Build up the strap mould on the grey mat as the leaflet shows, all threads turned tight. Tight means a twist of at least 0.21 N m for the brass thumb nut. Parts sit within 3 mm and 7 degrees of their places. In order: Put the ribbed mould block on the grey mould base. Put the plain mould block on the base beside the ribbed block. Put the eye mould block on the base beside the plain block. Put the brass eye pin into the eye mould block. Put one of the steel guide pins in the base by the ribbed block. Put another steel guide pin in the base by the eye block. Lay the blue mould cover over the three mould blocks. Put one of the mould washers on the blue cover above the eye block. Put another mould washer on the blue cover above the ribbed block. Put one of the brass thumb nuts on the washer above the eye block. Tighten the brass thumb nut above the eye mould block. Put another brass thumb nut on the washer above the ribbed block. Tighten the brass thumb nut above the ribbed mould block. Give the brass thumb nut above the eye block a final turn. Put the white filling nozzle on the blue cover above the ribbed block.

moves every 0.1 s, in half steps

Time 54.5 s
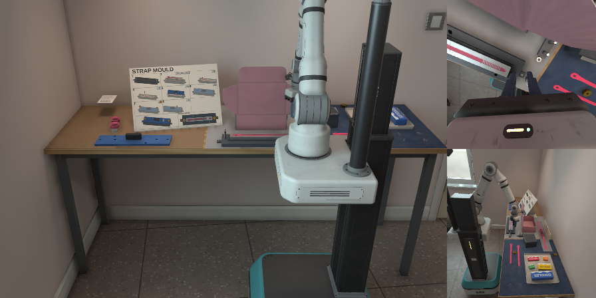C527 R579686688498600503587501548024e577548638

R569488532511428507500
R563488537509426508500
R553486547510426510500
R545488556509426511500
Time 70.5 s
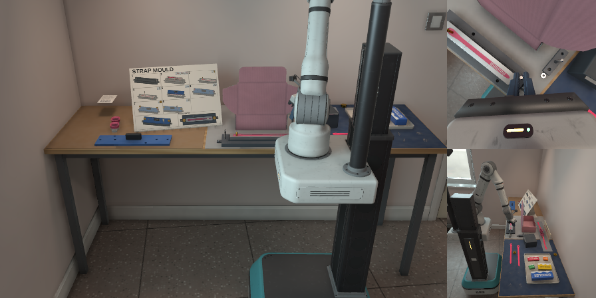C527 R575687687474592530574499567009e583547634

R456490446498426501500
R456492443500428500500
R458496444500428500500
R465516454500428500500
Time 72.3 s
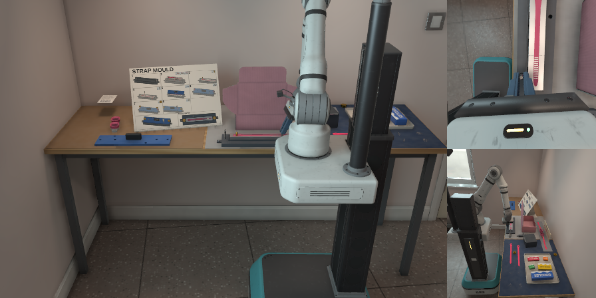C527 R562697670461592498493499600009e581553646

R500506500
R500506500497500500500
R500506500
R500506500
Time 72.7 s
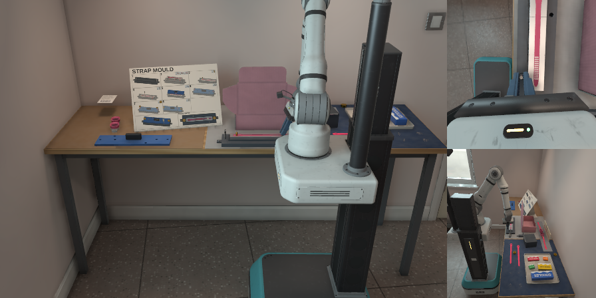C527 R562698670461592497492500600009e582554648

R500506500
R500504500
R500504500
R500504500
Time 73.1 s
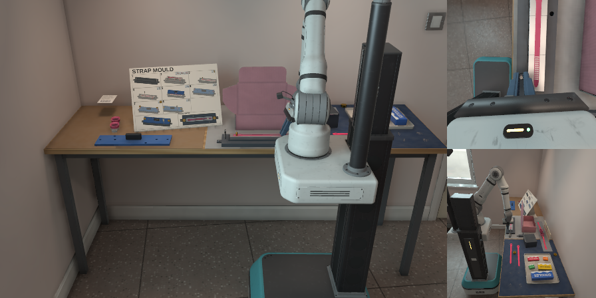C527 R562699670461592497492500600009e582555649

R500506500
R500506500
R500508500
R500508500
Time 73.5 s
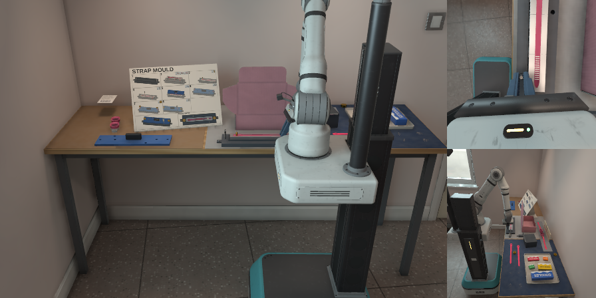C527 R562701670461592497493500600009e582556650

R500508500
R500508500
R500508500
hold
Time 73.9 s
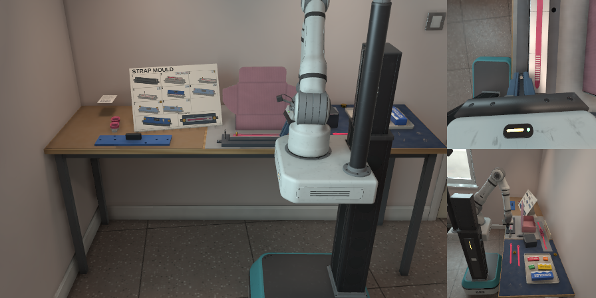C527 R562702670461592497493500600009e582557652

hold
R500500500500500500512
hold
hold
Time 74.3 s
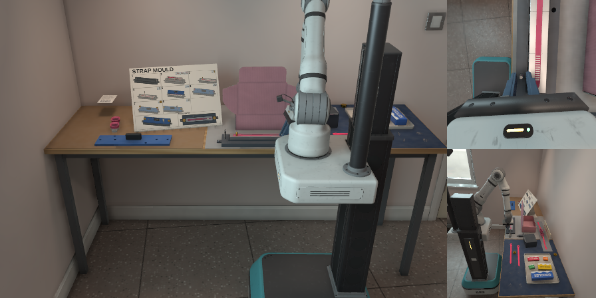C527 R562702670461592497493500600019e582558652

hold
hold
hold
hold
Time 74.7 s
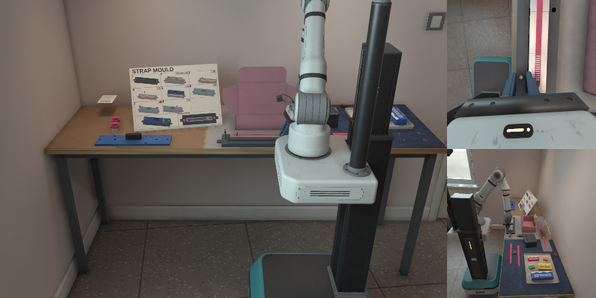C527 R562702670461592497493500600021e582558652

hold
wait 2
R504466502
R513436510501504502500
R542432536503518503500
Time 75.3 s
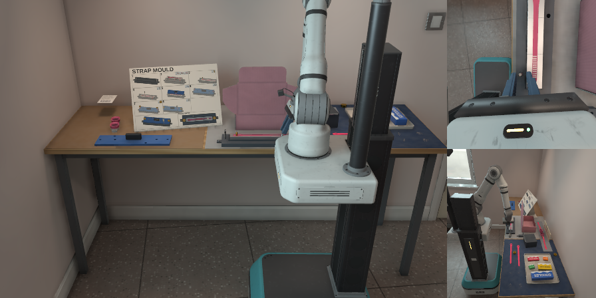C527 R564694671460592498494499600021e582553646

R573454565501530507505
R594476588499538508500
R598486596501538507500
R592490598502540506500
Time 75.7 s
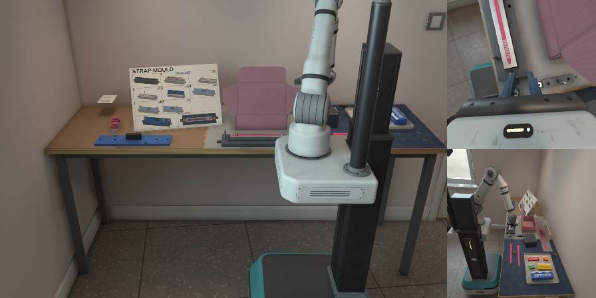C527 R582689688456590509520500598026e592553643

R586490603503538507500
R575494599503532507500
R560500588504524505500
R530514563501514502500
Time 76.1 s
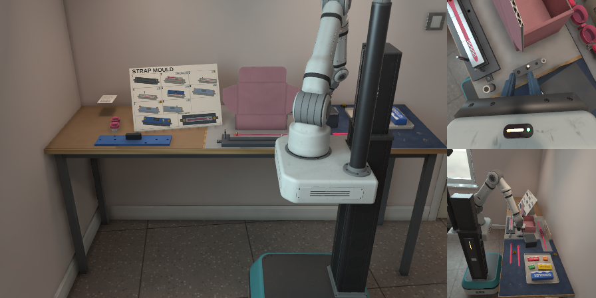C527 R595688704455587519538499593026e600559648

R506526536
R493524516
R495514507502500499500
R498504504
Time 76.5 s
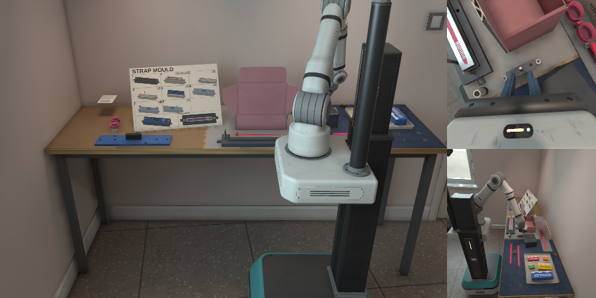C527 R596693709456587520540499592026e601562653

hold
hold
hold
R488518502
R479536506
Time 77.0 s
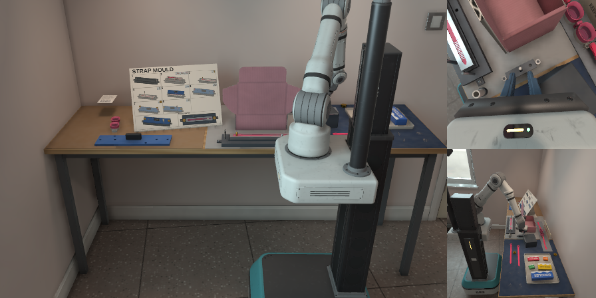C527 R595694710456587521540499592026e601563654

R477542506497500500500
R482532507
R488522504500500500500
R493516503
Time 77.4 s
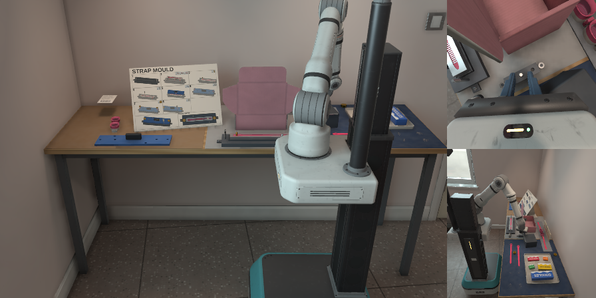C527 R592700711456588520540500592026e601567659

R496508501
hold
hold
R500500500500500500474
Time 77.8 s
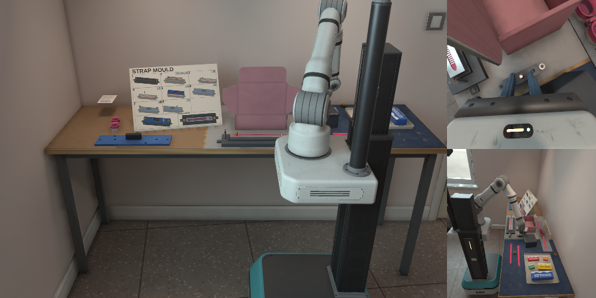C527 R591702711456588520540499592026e601568659

hold
hold
hold
hold
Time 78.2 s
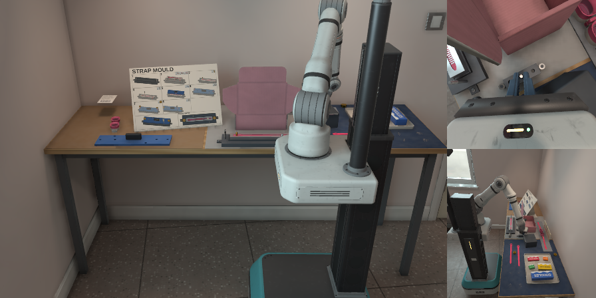C527 R591702711456588520540499592009e601568660

hold
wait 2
R499468496
R497440484500502500500
R493436449500510500500
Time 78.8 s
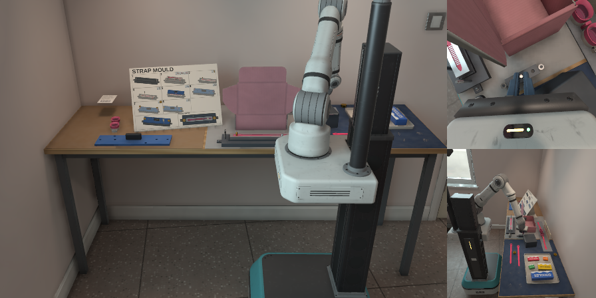C527 R591696710456588520541499591008e599564656

R484458413500518500500
R462482399500524500500
R439496405500528500500
R410506439498530501500
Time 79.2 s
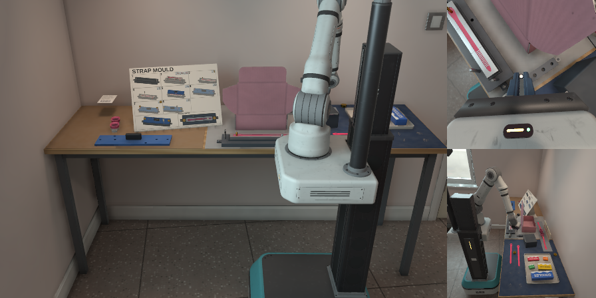C527 R585691695459587526552499585008e594554644

R389506474498530501500
R378506501499530498500
R376504512500530500500
R378500511500530500500
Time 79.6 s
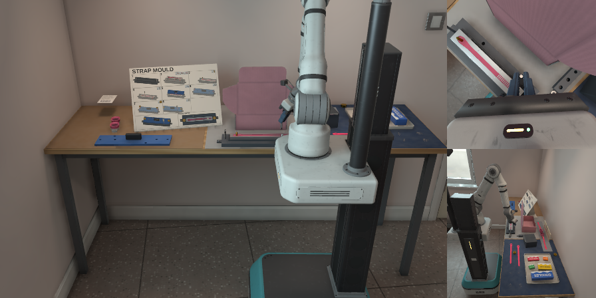C527 R563692690466588533569499573008e578552644

R378494508501530502500
R379488497501530502500
R383486489501530502500
R397494483500526503500
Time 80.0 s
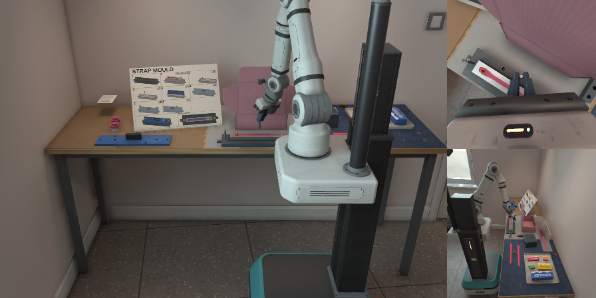C527 R536690691474588541583499555008e560550640

R412506483498522501500
R446522490498514501500
R476532496
R497528500
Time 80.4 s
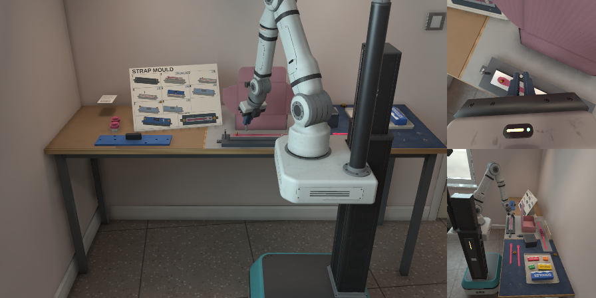C527 R524694689478588543588500547008e549553640

R501516502
hold
R500500500
hold
hold
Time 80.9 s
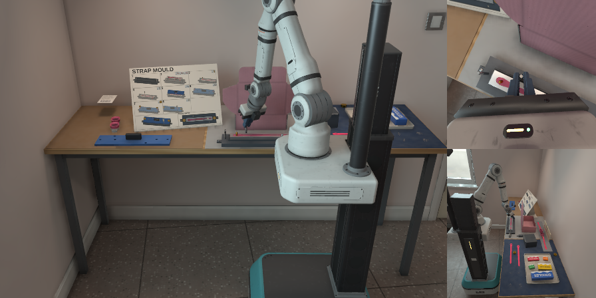C527 R524696689478588543589500547008e548555642

hold
R500502500
R500504500503500500500
R498506501
R498506501
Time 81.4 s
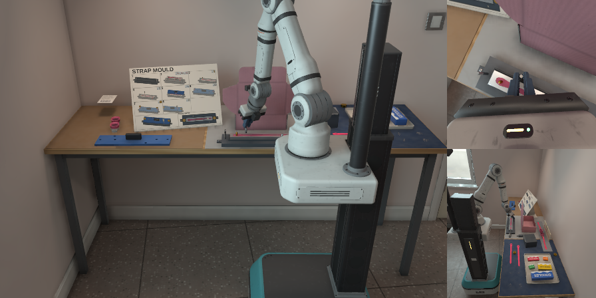C527 R524697689478587544589499546008e547555643

R498504501
R500506500
R500506500
R500508500
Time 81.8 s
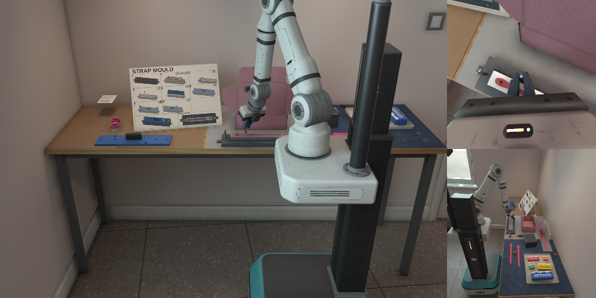C527 R523698689478587544589499547008e546556644

R500506500
R500506500
R500506500
R500508500
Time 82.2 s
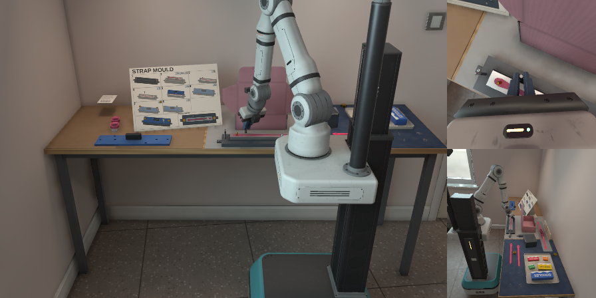C527 R523699689478587544589499547008e546557646

R500508500
R500508500
R500508500
R500508500
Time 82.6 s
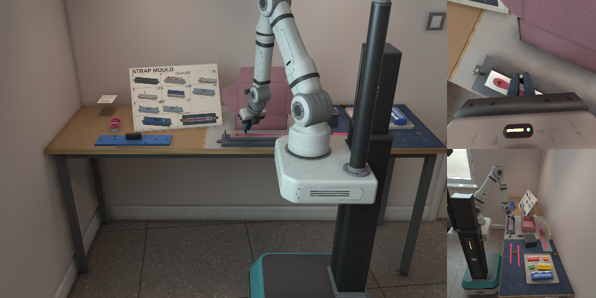C527 R523701689478587544589500547008e545559647

R500506500
hold
R500502500
hold
hold
R500500500
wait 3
R500500500500500500513
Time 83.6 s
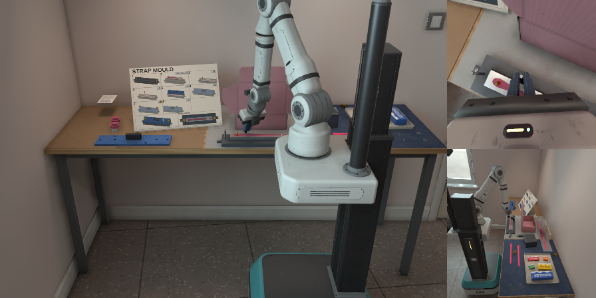C527 R523702689477587544589500547008e545559648

hold
hold
hold
hold
hold
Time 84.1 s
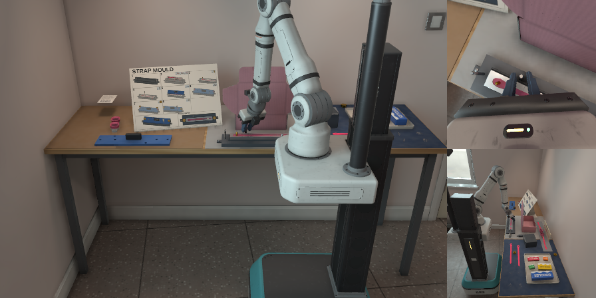C527 R523702689477587544589500547021e545559648

hold
hold
hold
hold
R494468499500498500500
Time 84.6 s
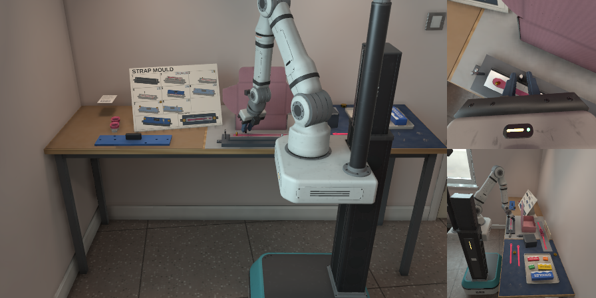C527 R523702689477587544589500547021e545559648

R480440498497494497500
R441436496491484495500
R403458494484478490519
R388482495480476488500
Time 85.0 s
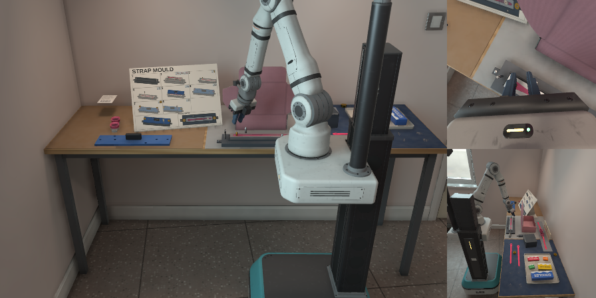C527 R510691689478591535583499556022e545553637

R394492493480478488500
R400500494483480488500
R385500495490478490500
R370500495496476495500
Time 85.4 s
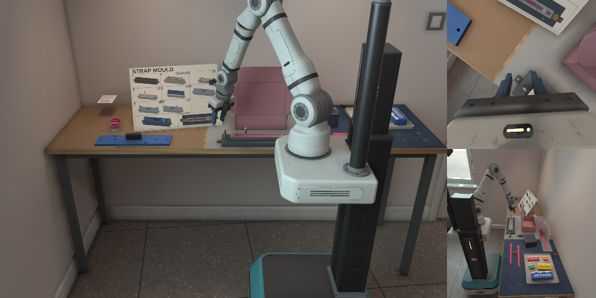C527 R492691688481595523575499566040e536556637

R364498494499468498500
R364498494498462501500
R361498494500458503500
R363498495500460503500
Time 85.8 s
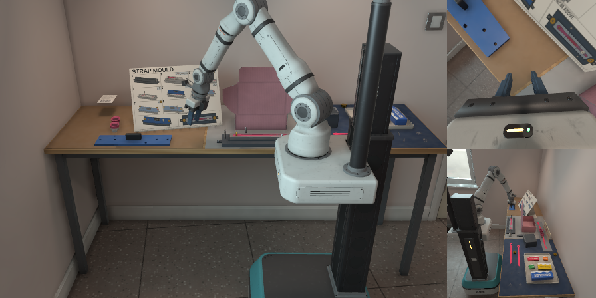C527 R461690687476596516554499584040e523563637

R364498494500460503500
R364498494498462501500
R365498496500464500500
R364498497501464502500
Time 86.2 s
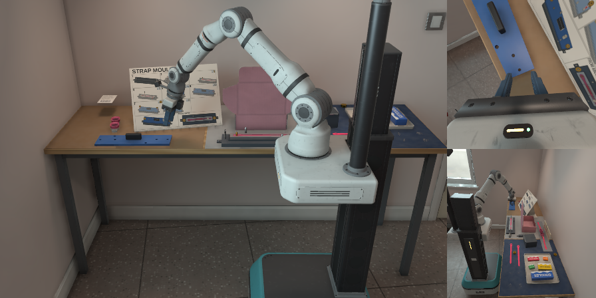C527 R434690686473596509531499595040e511574638

R365500496500464503500
R371502496500466503500
R382506497501468502500
R403514498501474502500
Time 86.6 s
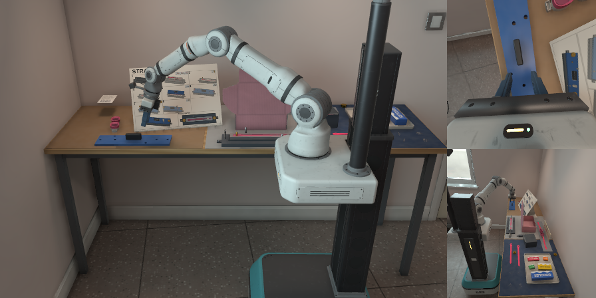C527 R409691685471596503507499600040e498591640

R435524499500484503500
R463528502
R483520501500498500500
R493510501
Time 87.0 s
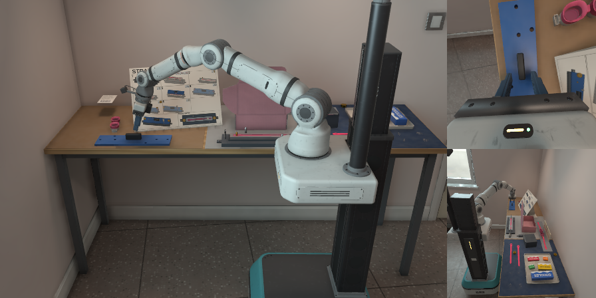C527 R402695685471596501502500600040e493603641

hold
hold
hold
hold
R491522502500500503500
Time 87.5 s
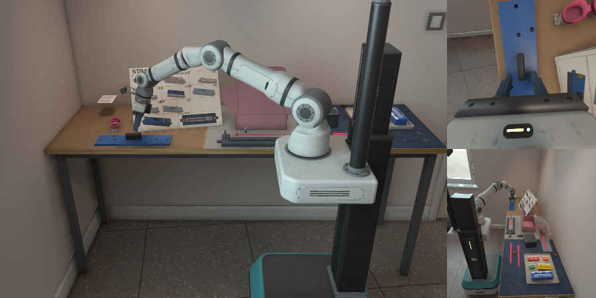C527 R402696686471596501503499600040e493604641

R483544501
R482556499
R484546500
R490530500
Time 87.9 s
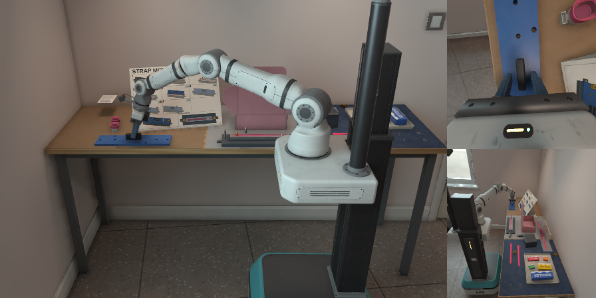C527 R398704686470595501502500600040e490612642

R496520501
R497510500
hold
hold
hold
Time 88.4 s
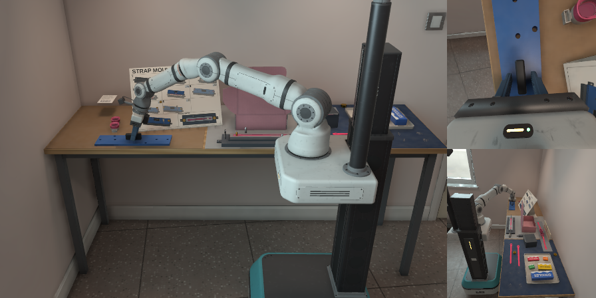C527 R398707686470595501502500600040e489615642

R500500500500500500468
hold
hold
hold
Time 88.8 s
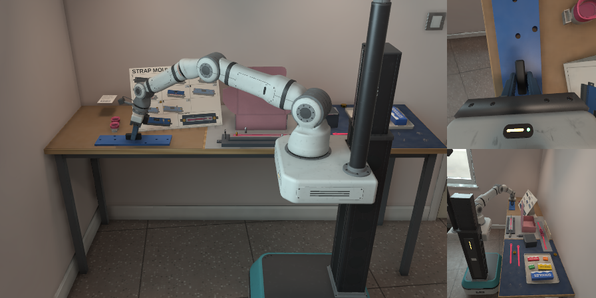C527 R398708686470595501502500600023e489616642

hold
hold
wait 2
R501462502500504500500
R506426501500510500500
